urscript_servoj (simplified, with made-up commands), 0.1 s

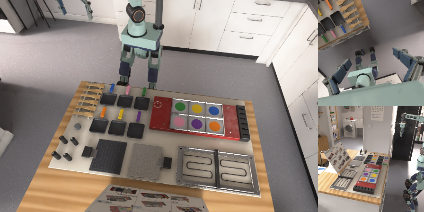R joints 49 4 24 84 -2 93 -25, 392 -182 356, 0 0 -100, 0 -100 0, 138. Torso joints 353. Base. Camera 1182 457 892, -56 -12 -82, -27 96 4
servoj([0.8495, 0.0698, 0.4161, 1.4606, -0.0274, 1.6171, -0.4349])
rq_move(0)
set_torso([0.353])
set_base([0.000, 0.000, 0.0000])

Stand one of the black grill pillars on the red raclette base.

servoj([0.8479, 0.0705, 0.4174, 1.4600, -0.0291, 1.6172, -0.4325])
set_base([0.012, 0.014, 0.0082])
